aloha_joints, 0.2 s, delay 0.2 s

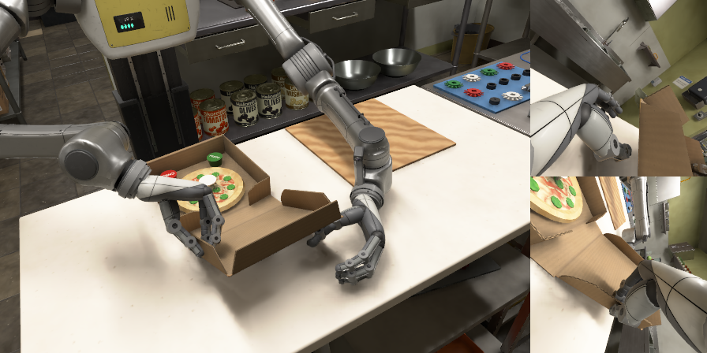R joints 48 48 -60 103 53 -34 -36, 715 -111 93, 62 4 -78, 0 100 5, 0, tips 16 37 134, 24 50 134, 7 52 134, -11 53 132. L joints 42 19 -20 50 113 -36 3, 810 73 53, 5 -99 -14, -100 -6 5, 61, tips 12 -12 134, 25 -89 136, 7 -89 135, -11 -90 132. Torso joints 801. Base. Camera 1192 -209 579, -73 34 -60, 47 88 -8
[0.739, 0.338, -0.344, 0.880, 1.965, -0.635, 0.047, 0.59, 0.012, -0.012, 0.134, 0.025, -0.089, 0.136, 0.007, -0.089, 0.135, -0.011, -0.090, 0.132, 0.840, 0.839, -1.055, 1.802, 0.922, -0.589, -0.620, 0.00, 0.016, 0.037, 0.134, 0.024, 0.050, 0.134, 0.007, 0.052, 0.134, -0.011, 0.053, 0.132, 0.801, 0.000, 0.000, 0.000]

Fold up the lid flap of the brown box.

[0.739, 0.334, -0.353, 0.890, 1.956, -0.620, 0.058, 0.59, 0.012, -0.012, 0.134, 0.024, -0.089, 0.136, 0.007, -0.089, 0.135, -0.011, -0.090, 0.132, 0.942, 0.827, -1.111, 1.704, 1.174, -0.621, -0.709, 0.00, 0.013, 0.069, 0.119, 0.020, 0.034, 0.125, 0.006, 0.044, 0.130, -0.011, 0.049, 0.130, 0.801, 0.000, 0.000, 0.000]
